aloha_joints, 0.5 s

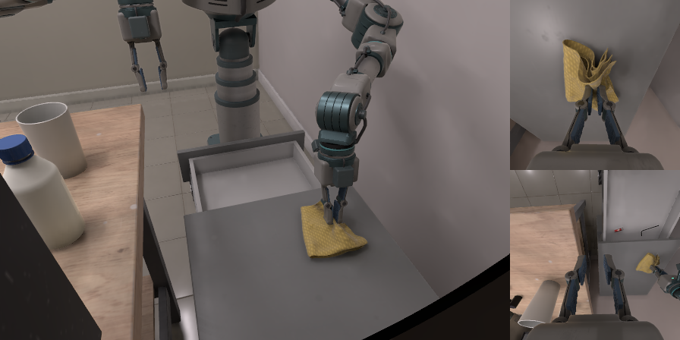R joints 100 69 -77 137 90 -96 71, 387 -264 873, 15 -1 -99, 5 100 0, 30. L joints 81 9 -85 56 65 -72 42, 662 37 650, 20 -3 -98, 13 99 0, 7. Torso joints 211. Camera 1078 -239 1139, -76 21 -61, 29 96 -3
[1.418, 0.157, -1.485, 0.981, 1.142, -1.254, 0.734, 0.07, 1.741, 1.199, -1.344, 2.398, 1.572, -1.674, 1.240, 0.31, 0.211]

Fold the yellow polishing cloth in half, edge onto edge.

[1.478, 0.109, -1.456, 1.124, 1.134, -1.392, 0.891, 0.05, 1.740, 1.198, -1.345, 2.398, 1.572, -1.673, 1.240, 0.31, 0.211]
